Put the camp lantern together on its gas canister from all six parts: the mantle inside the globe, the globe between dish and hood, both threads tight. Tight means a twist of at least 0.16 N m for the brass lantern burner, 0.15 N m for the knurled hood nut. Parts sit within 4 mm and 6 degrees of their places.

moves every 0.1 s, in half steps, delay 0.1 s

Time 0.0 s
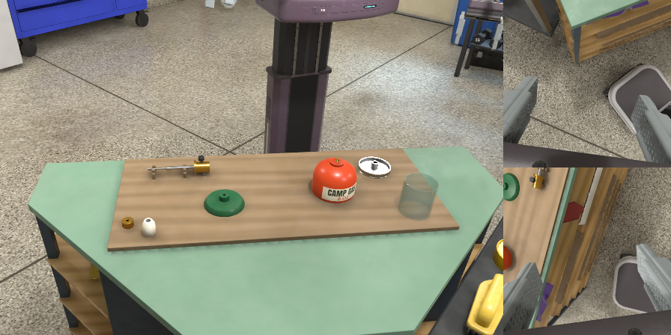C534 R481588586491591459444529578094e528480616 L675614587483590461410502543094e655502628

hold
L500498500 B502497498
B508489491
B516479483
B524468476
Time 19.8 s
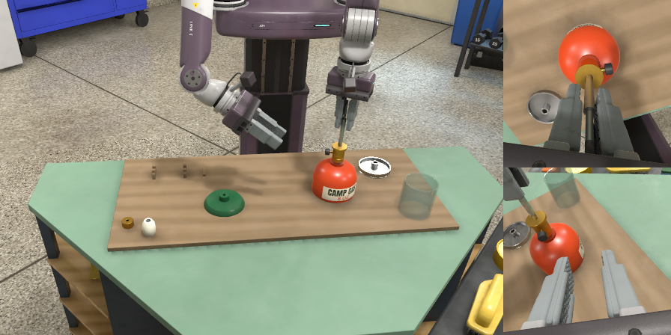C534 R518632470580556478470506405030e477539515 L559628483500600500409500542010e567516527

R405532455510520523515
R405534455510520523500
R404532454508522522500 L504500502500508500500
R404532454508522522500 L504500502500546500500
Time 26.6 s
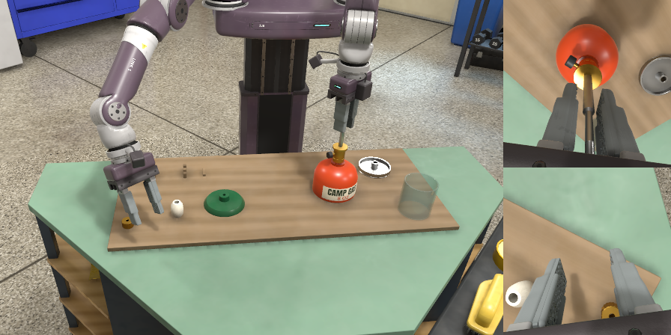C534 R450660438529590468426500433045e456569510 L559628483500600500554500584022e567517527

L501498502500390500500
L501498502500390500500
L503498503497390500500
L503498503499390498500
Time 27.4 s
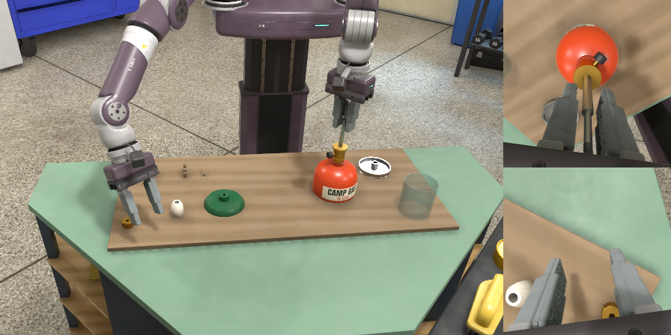C534 R450660438529590468426500433045e456569510 L558628483500600500414500552009e567518528

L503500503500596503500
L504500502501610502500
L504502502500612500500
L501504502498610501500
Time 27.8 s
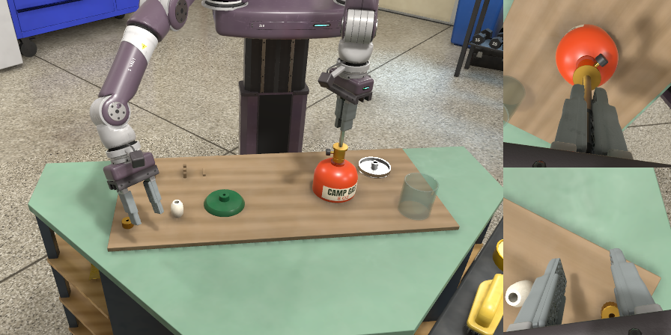C534 R450660438529590468426500433045e456569510 L559628483500600500457500590009e568518528

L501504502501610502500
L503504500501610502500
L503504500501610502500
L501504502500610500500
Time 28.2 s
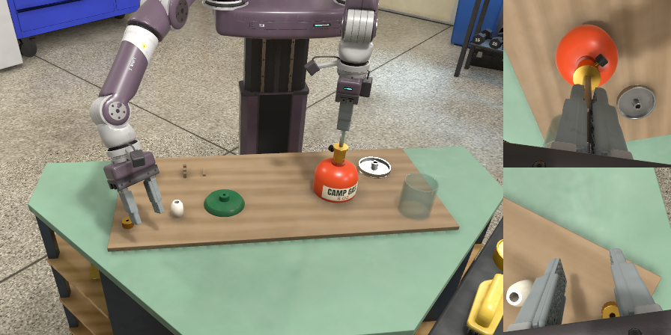C534 R450660439529590468426500433045e456569510 L559628483500600500538500593009e568518528

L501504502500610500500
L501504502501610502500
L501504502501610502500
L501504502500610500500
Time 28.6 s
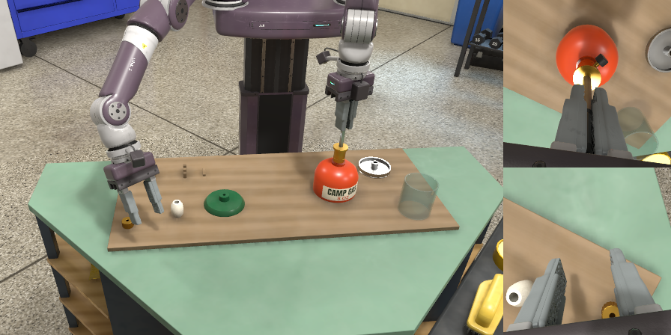C534 R450660439529590468426500433045e456569510 L559628483500600500594500535009e568518528

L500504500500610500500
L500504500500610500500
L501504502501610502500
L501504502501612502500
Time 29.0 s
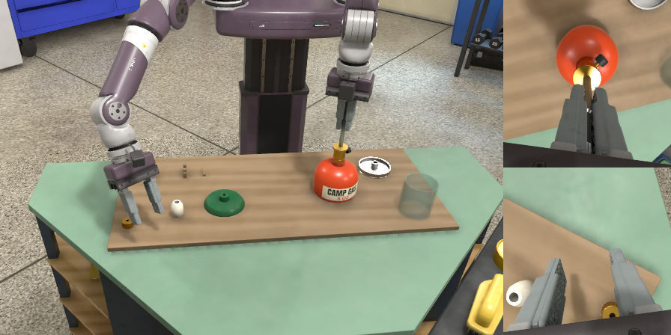C534 R450660439529590468426500433045e456569510 L559628483500600500584500446009e568518528

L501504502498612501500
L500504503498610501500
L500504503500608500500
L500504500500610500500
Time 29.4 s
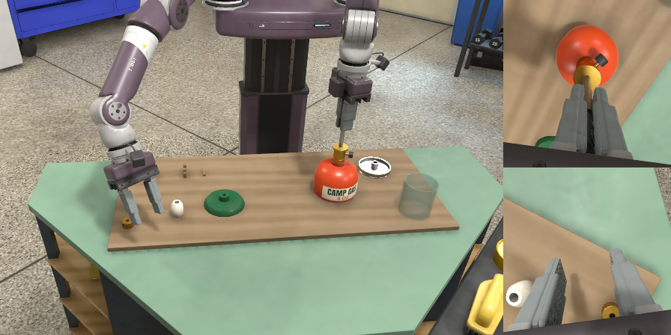C534 R450660439529590468426500433045e456569510 L559628483500600500526500403009e568518528

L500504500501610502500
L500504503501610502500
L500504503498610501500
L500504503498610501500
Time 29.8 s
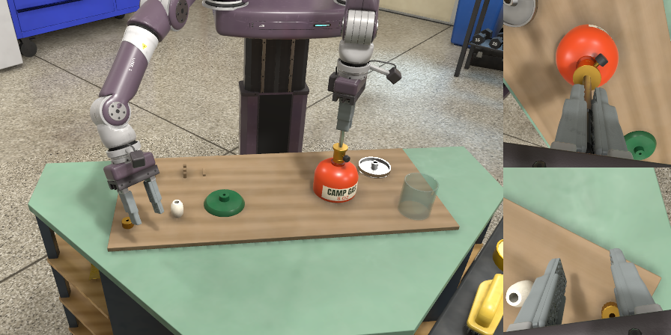C534 R450660438529590468426500433045e456569510 L559628483500600500438500421009e568518528

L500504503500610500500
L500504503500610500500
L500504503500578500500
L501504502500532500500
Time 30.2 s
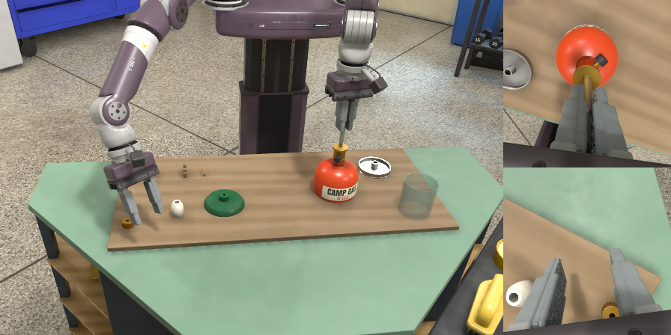C534 R450660439529590468426500433045e456569510 L559628483500600500402500482009e568518528

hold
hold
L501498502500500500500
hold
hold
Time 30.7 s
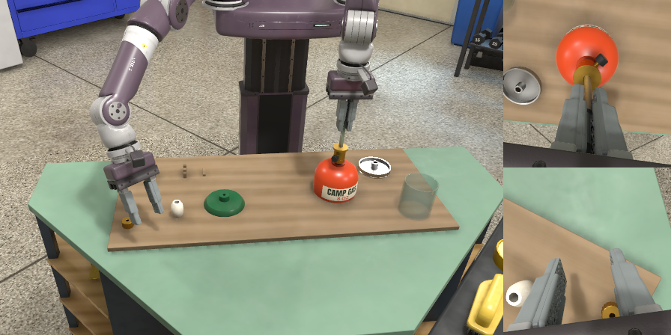C534 R450660439529590468426500433045e456569510 L559628483500600500400500497009e568518528

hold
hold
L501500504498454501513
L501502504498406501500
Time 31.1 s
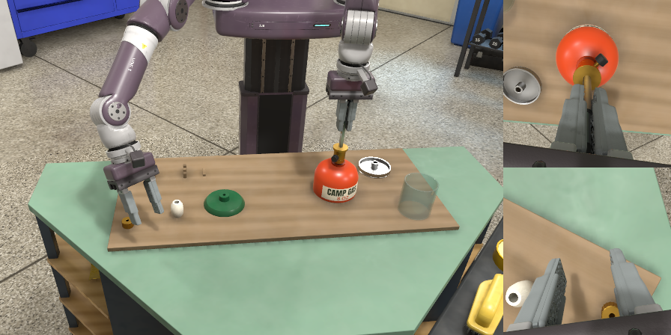C534 R450660438529590468426500433045e456569510 L559628483500600500400500493009e568518528

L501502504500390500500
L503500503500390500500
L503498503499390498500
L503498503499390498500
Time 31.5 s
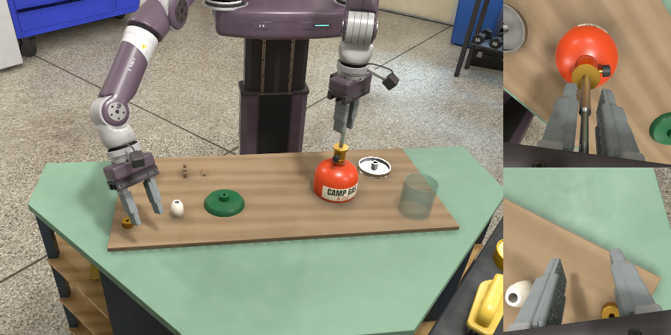C534 R450660438529590468426500433045e456569510 L559629483500600500445500416022e568518528

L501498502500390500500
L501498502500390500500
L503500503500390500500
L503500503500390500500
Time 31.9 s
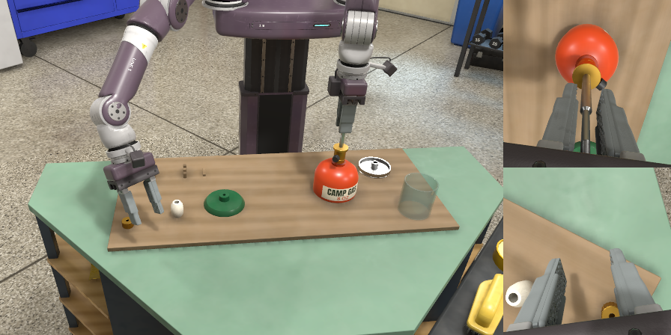C534 R450660438529590468426500433045e456569510 L559629483500600500515500401022e568518528

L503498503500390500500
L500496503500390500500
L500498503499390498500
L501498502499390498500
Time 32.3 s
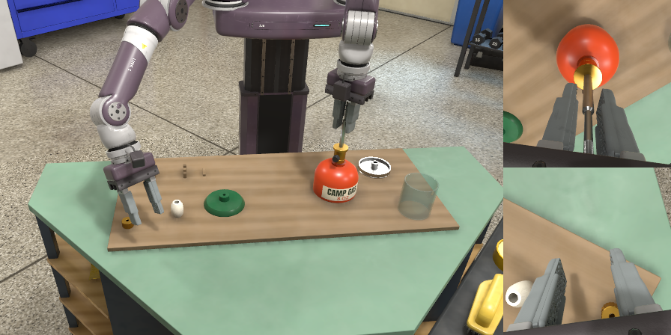C534 R450660438529590468426500433045e456569510 L559629483500600500588500453022e568518528

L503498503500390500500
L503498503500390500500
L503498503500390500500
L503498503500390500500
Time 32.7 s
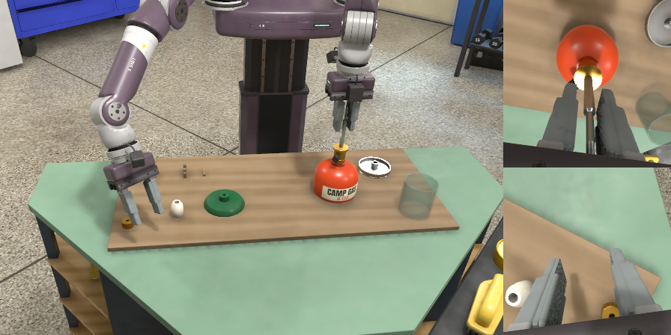C534 R450660438529590468426500433045e456569510 L559629483500600500594500534022e568518528

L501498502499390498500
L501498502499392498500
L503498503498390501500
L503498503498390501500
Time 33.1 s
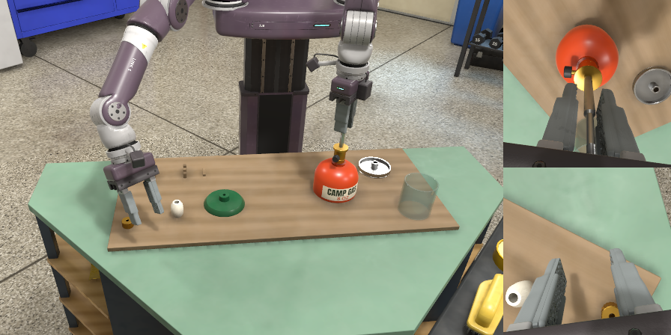C534 R450660438529590468426500433045e456569510 L559629483500600500548500587022e567518528

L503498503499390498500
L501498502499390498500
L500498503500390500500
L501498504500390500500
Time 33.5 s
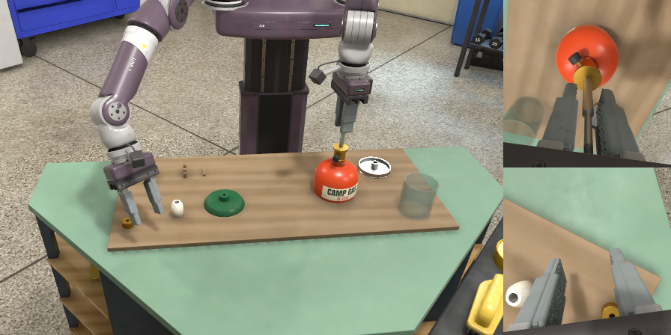C534 R450660438529590468426500433045e456569510 L559628483500600500458500591022e568518528

L503498503499390498500
L503498503499406498478
L503498503498482501500
L503500503498566501500
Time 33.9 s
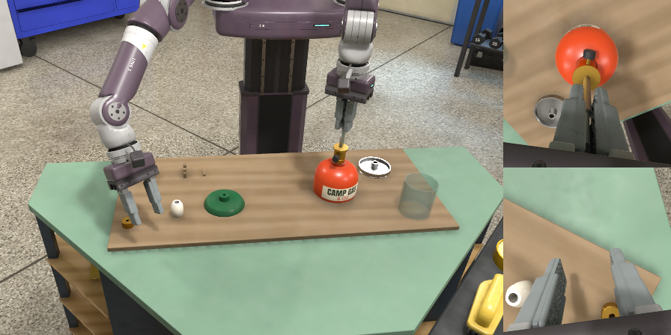C534 R450660438529590468426500433045e456569510 L559628483500600500415500552009e568518528

L503500503500604500500
L503502503500610500500
L503502503500610500500
L504502502500610500500
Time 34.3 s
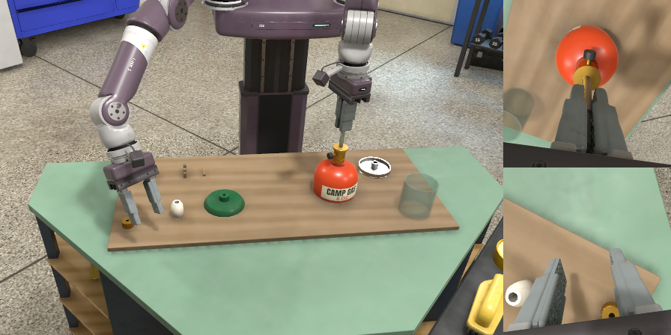C534 R450660439529590468426500433045e456569510 L558628483500600500472500596009e568518528

L503504500501610502500
L503504500501610502500
L503504500500610500500
L503504500500610500500
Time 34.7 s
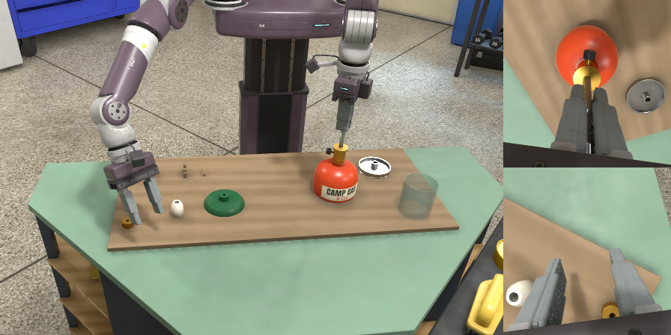C534 R450660439529590468426500433045e456569510 L559628483500600500552500585009e568518528

L503504500500610500500
L503504500500612500500
L501504502500610500500
L501504502500610500500
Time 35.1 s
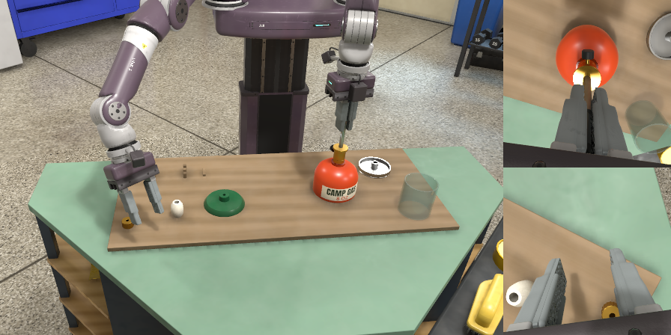C534 R450660439529590468426500433045e456569510 L559628483500600500598500519009e568519528

L501504502500610500500
L501504502500610500500
L501504502500610500500
L501504502501610502500
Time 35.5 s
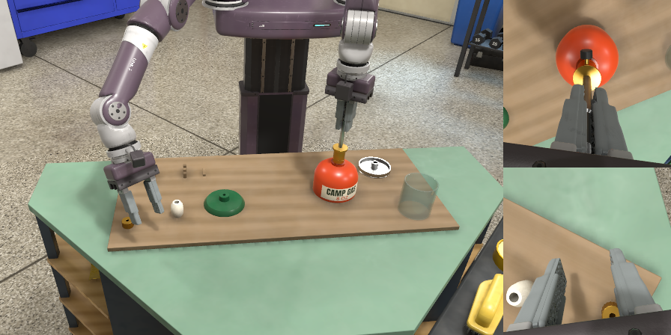C534 R450660439529590468426500433045e456569510 L559628483500600500580500440009e568519528

L501504502501612502500
L501504502500610500500
L500504503500610500500
L500504503500610500500
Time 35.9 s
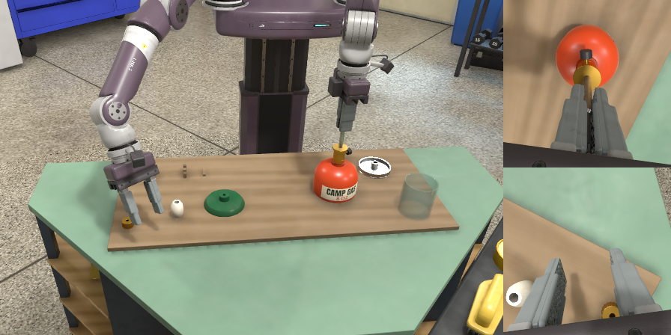C534 R450660439529590468426500433045e456569510 L559629483500600500510500400009e568519528

L501504502500610500500
L501504502501610502500
L500504503501610502500
L500504503500610500500
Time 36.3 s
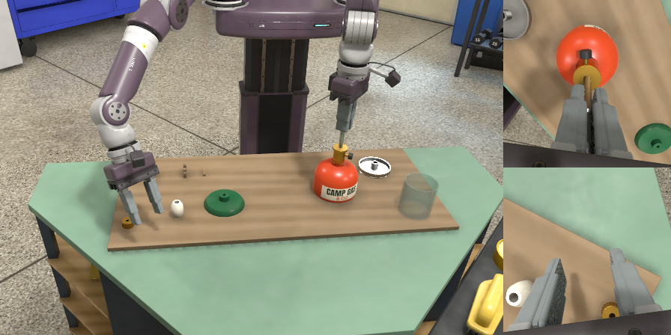C534 R450660439529590468426500433045e456569510 L559629483500600500433500426009e568519528

L500504503500610500500
L501504504501604502500
L501504504501566502500
hold
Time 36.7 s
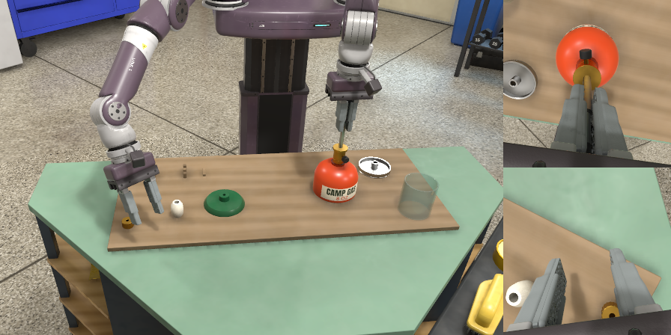C534 R450660438529590468426500433045e456569510 L559629483500600500400500493009e568519528

hold
L500502503500500500500
L501498502
hold
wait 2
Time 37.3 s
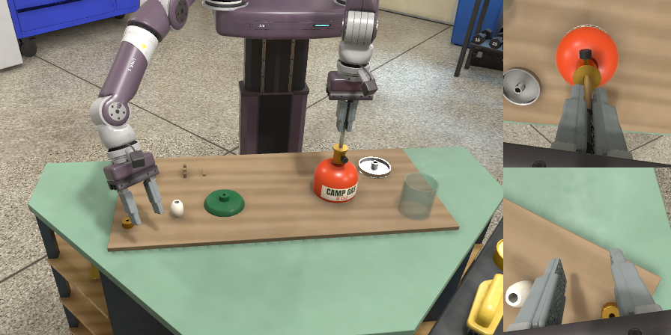C534 R450660438529590468426500433045e456569510 L559629483500600500400500497009e568519528

L501500504500454500513
L501502504500406500500
L500502503499390498500
L501500502499390498500
